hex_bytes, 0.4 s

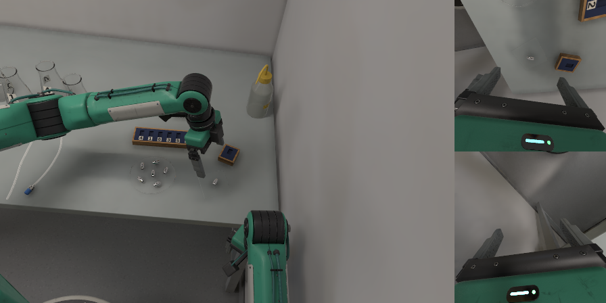R 148 852 300, 0 100 0, -81 0 58, 110. L 36 744 545, 24 97 -10, 40 0 92, 110. Camera 1686, 9 79 60, 99 -11 0

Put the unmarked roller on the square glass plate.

done
